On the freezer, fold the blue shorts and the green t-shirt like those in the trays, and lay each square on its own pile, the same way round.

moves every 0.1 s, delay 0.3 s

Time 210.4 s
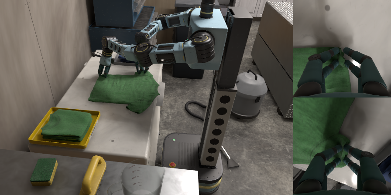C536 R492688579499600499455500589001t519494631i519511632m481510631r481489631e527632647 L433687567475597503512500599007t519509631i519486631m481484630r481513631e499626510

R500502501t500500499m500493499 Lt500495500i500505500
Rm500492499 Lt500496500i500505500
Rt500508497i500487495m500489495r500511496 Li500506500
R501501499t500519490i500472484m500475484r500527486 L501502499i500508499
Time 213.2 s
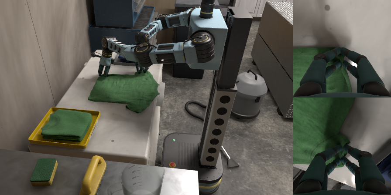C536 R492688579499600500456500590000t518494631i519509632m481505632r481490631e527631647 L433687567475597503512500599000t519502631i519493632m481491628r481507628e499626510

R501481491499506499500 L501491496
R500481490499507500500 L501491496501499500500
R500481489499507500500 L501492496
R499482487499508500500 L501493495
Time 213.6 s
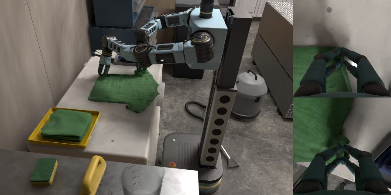C536 R492682577500600498462501592000t518494631i519509632m481505632r481490631e526630647 L433685567474597503511500599000t519502631i519493632m481491628r481507628e499626508

R499483485498509499500 L501493494500499500500
R499484483498511499500 L501493493
R499485481497512500500 L501493493500499500500
R499485478497513500500 L501494492
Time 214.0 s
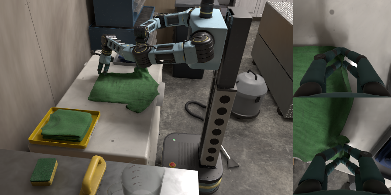C536 R492676573500600497469503595000t518494631i519509632m481505632r481490631e523629644 L433683566474597503510499599000t519502631i519493632m481491628r481507628e498625506

R499486476496514500500 L501494491500499500500
R499487473496514499500 L501494490
R499488472496515499500 L500495489
R498491471496515499500 L500496489500499500500
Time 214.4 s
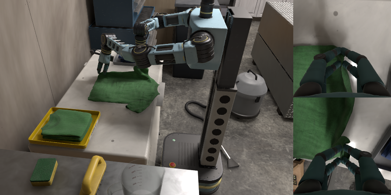C536 R491671567500600494483506598000t518494631i519509632m481505632r481490631e521628641 L433681564474597503509499600000t519502631i519493632m481491628r481507628e497625504

R498493471496515500500 L500497490
R499497472496515499500 L501498490
R499499473496515499500 L501499491501499500500
R499502475496515499500 L501500491
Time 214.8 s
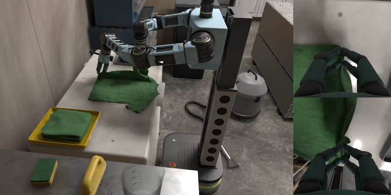C536 R490668558500599490499510599000t518494631i519509632m481505632r481490631e517628634 L432680560474597503508499600000t519502631i519493632m481491628r481507628e496625500

R499504475495515499500 L500500491501498500500
R499505476495515498500 L500501491
R499506476495515498500 L500501491
R499507478496514498500 L501501492500499500500
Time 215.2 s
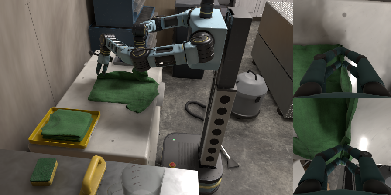C536 R490668548499599485519515597000t518494631i519509632m481505632r481490631e514630627 L432679557474597503507498600000t519502631i519493632m481491628r481507628e496625496

R499508479496514499500 L501502492
R500509481496513499500 L501502493500498500500
R500510482496512499500 L501502494
R500511484496510498500 L501502495
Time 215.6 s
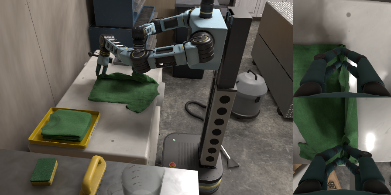C536 R489670541499598481533518593000t518494631i519509632m481505632r481490631e514631623 L432680555474597503506498600000t519502631i519493632m481491628r481507628e496626494

R500513485497509499500 L501503495
R500514487498508499500 L501504495500499500500
R500516488498507499500 L501504495
R500516489498506499500 L501504495
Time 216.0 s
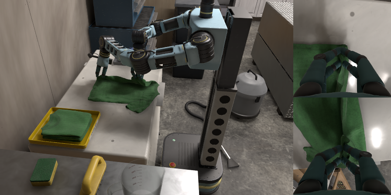C536 R489673535498597477545521587000t518494631i519509632m481505632r481490631e514634619 L432681553474597503504498600000t519502631i519493632m481491628r481507628e496626493

R500517490498506499500 L501504496501499500500
R500515492498506499500 L501504497
R501514493499505499500 L501504497
hold
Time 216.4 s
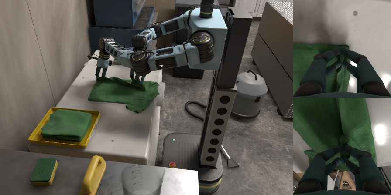C536 R489679531498597476552522582000t518494631i519509632m481505632r481490631e514636617 L432682551474597503504498600000t519502631i519493632m481491628r481507628e496627491

R501505498
hold
hold
hold
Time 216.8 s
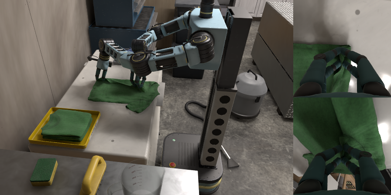C536 R489683529498597475557522579000t518494631i519509632m481505632r481490631e515639615 L432684551474597503503497600000t519502631i519493632m481491628r481507628e496628490

hold
hold
hold
L501499501
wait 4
L502499498
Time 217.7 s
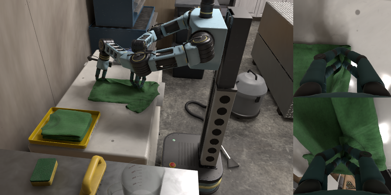C536 R488683529498597475557522579000t518494631i519509632m481505632r481490631e515639615 L432684551474597503503497600000t519502631i519493632m481491628r481507628e496628490

R501500499499501501500 L502500496
L501500493
R502501498 L501500492
L501500493
L501500494499501500500
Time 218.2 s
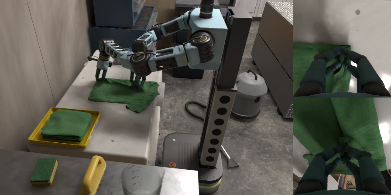C536 R488683529497597474557523579000t518494631i519509632m481505632r481490631e515639615 L432684550474597503503497600000t519502631i519493632m481491628r481507628e496628490

L501500495
hold
L501499499500500500500
hold
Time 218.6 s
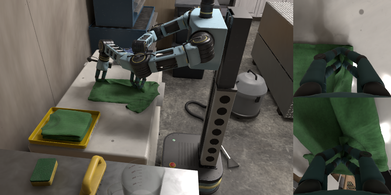C536 R489684528497596474557523579000t518494631i519509632m481505632r481490631e515639615 L432684548474597503503498600000t519502631i519493632m481491628r481507628e496628488

hold
R500500500t501525483i500462471m500465471r500537473 L501500500t500476483i500538470m500529481r500472480
R500500499501499500500t501508493i500481487m500484487r500519488 L500500500t500494493i500518487m500513493r500488493
Rt501488499i500507498m500510498r500494499 L500500500500499500500t500516499i500492497m500491501r500510501
Rt501480500i500517499m500520499r500483500 L501499499t500519500i500481499m500483503r500519503
R499497497t500479501i500521500m500522500r500480501 L501497497t500521502i500481501m500480503r500522503
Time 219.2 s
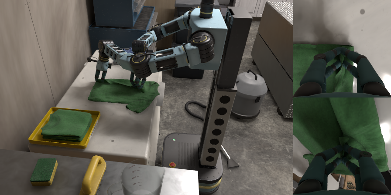C536 R488684528497596474557523579000t518494631i519509632m481506632r481490631e515639615 L432684547474597503504498600000t519502631i519492632m481491628r481507628e496628487

R497495495t500487501i500516501m500517501r500484501 L501495494m500486502r500515502
R495493491t500496500i500507500m500507500r500494500 L500494491m500495501r500506501
R494491490i500501500m500501500r500499500 L500492488r500501500
R494488489t500501500 L500490486
